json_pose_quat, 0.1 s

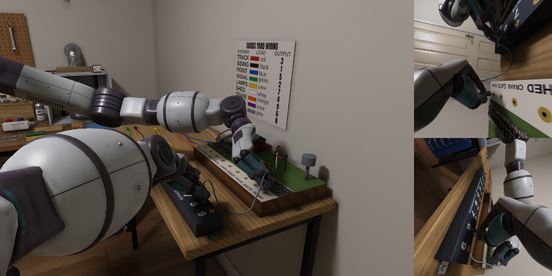R 681 -255 77, 72 -5 -69, 16 98 9, 0, tips 22 46 153, 24 71 155, 9 56 79. L 852 -299 87, 38 -63 -68, 74 65 -18, 0, tips 19 -47 152, 24 -71 155, 8 -56 78. Base. Camera 417 -832 445, 41 85 -33, 90 -43 1
{"right": {"position": [0.681, -0.255, 0.077], "rotation": [0.395, 0.091, 0.914, 0.011], "gripper": 0.000, "thumb": [0.022, 0.046, 0.153], "index": [0.024, 0.071, 0.155], "middle": [0.009, 0.056, 0.079]}, "left": {"position": [0.852, -0.299, 0.087], "rotation": [0.321, 0.346, 0.849, -0.238], "gripper": 0.000, "thumb": [0.019, -0.047, 0.152], "index": [0.024, -0.071, 0.155], "middle": [0.008, -0.056, 0.078]}, "base": [0.000, 0.000, 0.000]}

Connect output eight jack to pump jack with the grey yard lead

{"right": {"position": [0.683, -0.257, 0.070], "rotation": [0.394, 0.091, 0.915, 0.009], "thumb": [0.027, 0.077, 0.139], "index": [0.031, 0.038, 0.139], "middle": [0.009, 0.055, 0.079]}, "left": {"position": [0.855, -0.298, 0.078], "rotation": [0.320, 0.346, 0.849, -0.237], "thumb": [0.026, -0.077, 0.139], "index": [0.030, -0.040, 0.140]}}
